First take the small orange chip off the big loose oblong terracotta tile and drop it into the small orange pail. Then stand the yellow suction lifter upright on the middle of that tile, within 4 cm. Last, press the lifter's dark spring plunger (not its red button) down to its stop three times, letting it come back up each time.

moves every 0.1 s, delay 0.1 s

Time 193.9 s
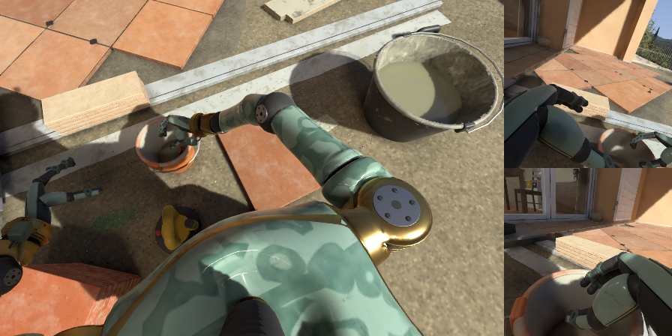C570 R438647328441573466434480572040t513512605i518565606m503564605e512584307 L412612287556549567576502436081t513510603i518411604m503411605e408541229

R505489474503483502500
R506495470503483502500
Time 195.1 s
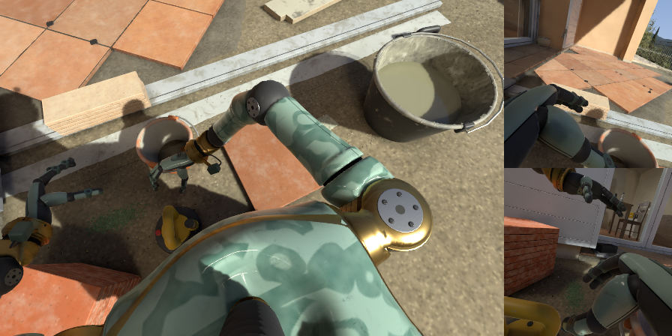C570 R446645289472576441405468503052t513507605i518571606m503571605e508576306 L412612287556549567576502436081t513510603i518411604m503411605e408542230

R505509473502484502500
R504507480502488502500
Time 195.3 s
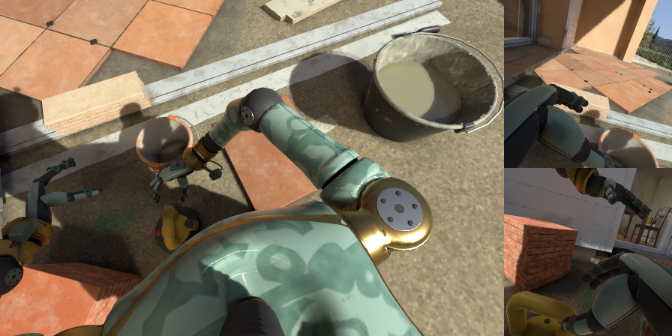C570 R447647283479576439406467491052t513507605i518571606m503571605e506578304 L412612287556549567576502436081t513510603i518411604m503411605e408542230

R502505488501493501500
R501502494
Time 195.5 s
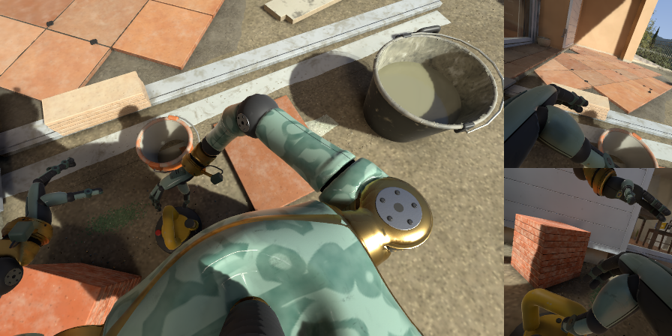C570 R448648279483577438408466483052t513507605i518571606m503571605e504580302 L412612287556549567576502436081t513510603i518411604m503411605e408542230

R501500498500499500500
hold
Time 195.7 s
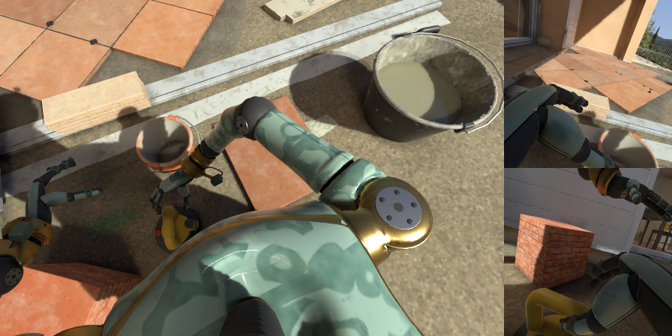C570 R448649278484577438408466482052t513507605i518571606m503571605e503580302 L412612287556549567576502436081t513510603i518411604m503411605e408542230

hold
R499504494t500504500i500498500m500496500
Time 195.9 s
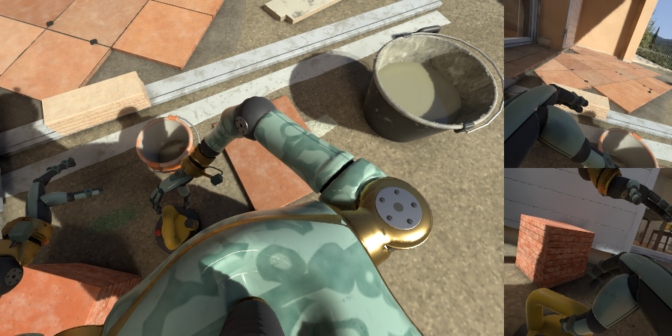C570 R448649278484577438408466481052t513507605i518571606m503571605e503580302 L412612287556549567576502436081t513510603i518411604m503411605e408542230

R497509488500499500500t500505500i500497500m500495500
R494514482m500495500
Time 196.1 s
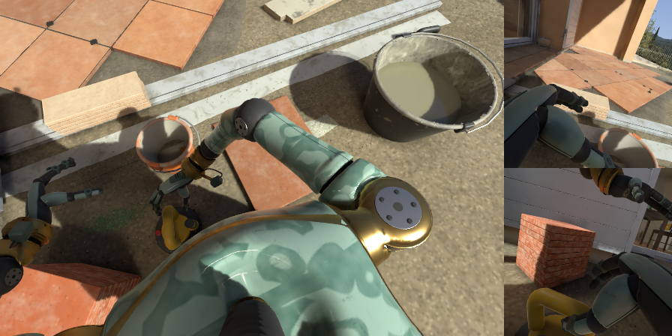C570 R447650276484577438408466481049t513508605i518570606m503569605e503581301 L412612287556549567576502436081t513510603i518411604m503411605e408542230

R493517479501498500500t500504500i500496500m500495500e498522491
R493519485t500504500i500495500m500495500
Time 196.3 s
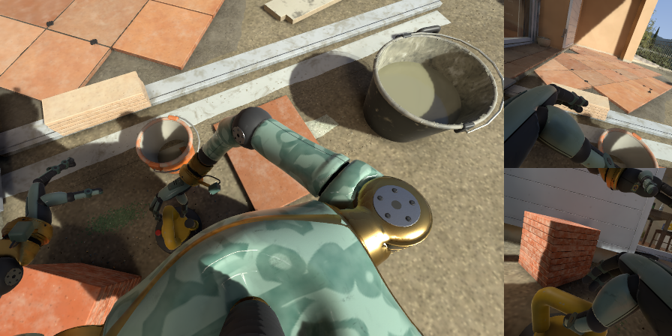C570 R446653273485577438408466480045t513511605i518569606m503567605e502584299 L412612287556549567576502436081t513510603i518411604m503411605e408542230

R494518492t500504500m500495500
R496514496t500504500i500494500m500495500
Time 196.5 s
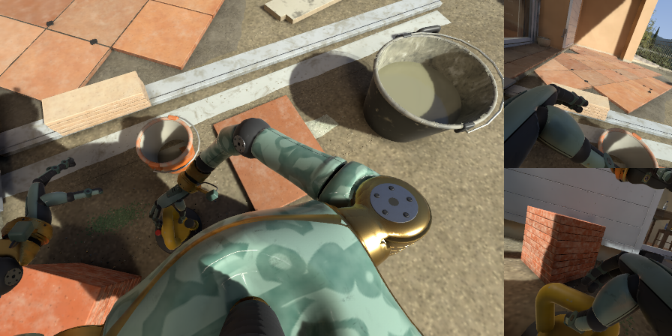C570 R444658269486577438408466479039t513513605i518565606m503563605e502589297 L412612287556549567576502436081t513510603i518411604m503411605e408542230

R497510498t500504500i500493500m500495500
R498505499t500504500i500493500m500500499
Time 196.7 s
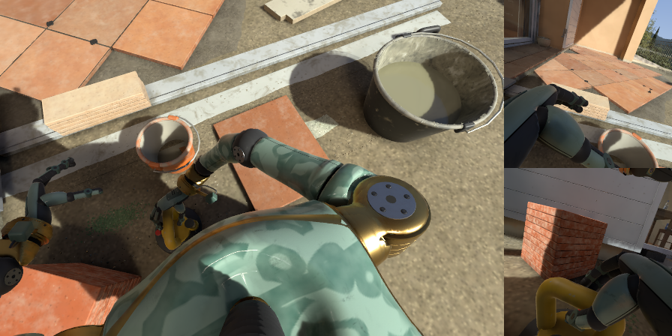C569 R444660269486577438408466479036t513515605i518564606m503562606e502593294 L412612287556549567576502436081t513510603i518411604m503411605e409542230

Rt500505500i500498500m500501500
R501501500t500505500i500499499m500502500
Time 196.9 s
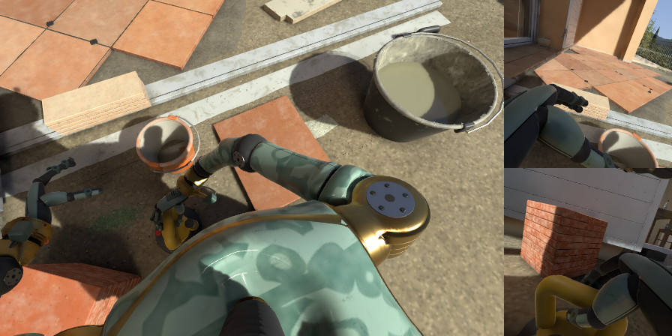C569 R443661269486577438408466479030t513518605i518560606m503560605e501595293 L412612287556549567576502436081t513510603i518411604m503411605e408542230

Rt500505500
Rt500505500
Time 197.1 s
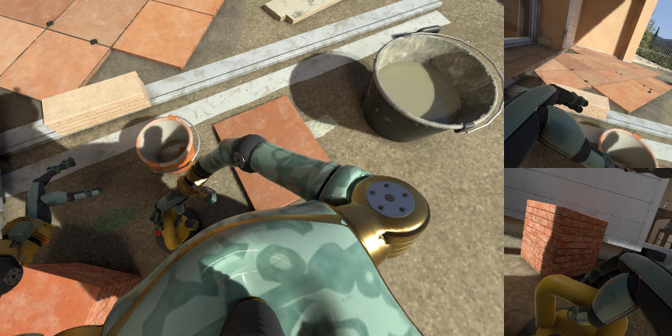C569 R443661269486577438408466479029t513520605i518561606m503562605e501595293 L412612287556549567576502436081t513510603i518411604m503411605e408542230

Rt500505500
R500500500t500505500i500499500
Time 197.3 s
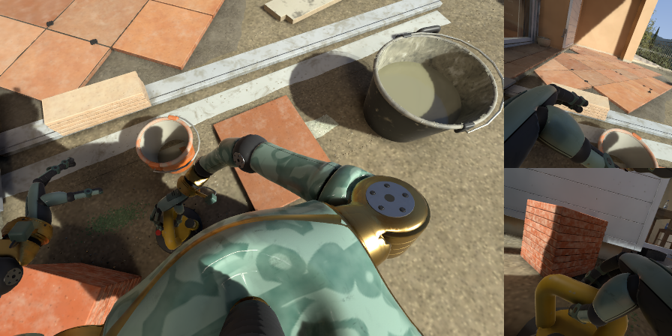C569 R443662269486577438408466479026t513523605i518561605m503562605e501595293 L412612287556549567576502436081t513510603i518411604m503411605e408542230

Rt500509497i499493499m500496499
Rt501519493i499486497m500493498
